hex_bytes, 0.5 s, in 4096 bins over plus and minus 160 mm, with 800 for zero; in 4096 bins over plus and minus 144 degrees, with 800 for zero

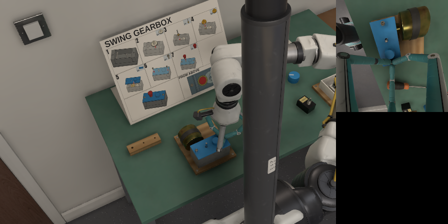R 100 1007 648, 0 100 1, 27 -1 96, 4, tips 0 -9 166, 7 4 167, -7 5 166. Base. Camera 1055, -6 79 61, 100 7 0

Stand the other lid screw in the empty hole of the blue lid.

800800800800800800E6D8007A281385683780C7A783780E800800800
